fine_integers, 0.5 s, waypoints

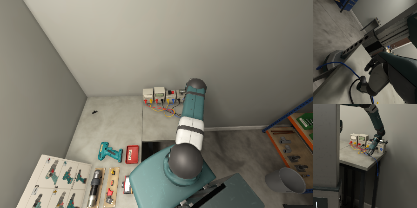R 385 -316 31, 6 22 -97, -88 47 5, 10, tips 18 29 106, 17 65 108, 6 43 74. Base. Camera 6 138 950, 53 -28 -80, -47 -88 0
38470,-31632,3054,-15149,25456,2362,964,1773,2938,10632,1748,6483,10783,645,4320,7424,0,0,0

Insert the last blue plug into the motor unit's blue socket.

37662,-34491,1630,-14455,25801,2292,996,1767,2930,10633,1720,6527,10755,641,4371,7361,8,0,1
